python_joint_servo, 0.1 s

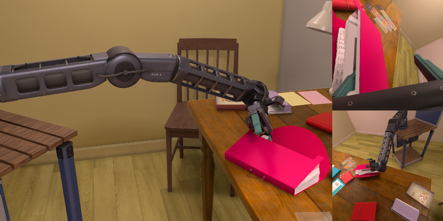R joints -48 81 1 32 -63 96 -125, 922 502 92, 47 -79 -39, -21 -53 82, 110. Camera 1287 -644 689, -50 78 -38, 85 53 -4
arm.servo_j([-0.838, 1.419, 0.015, 0.561, -1.093, 1.674, -2.173])
arm.gripper.move(0.110)

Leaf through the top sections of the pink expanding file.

arm.servo_j([-0.840, 1.424, 0.006, 0.558, -1.102, 1.679, -2.181])
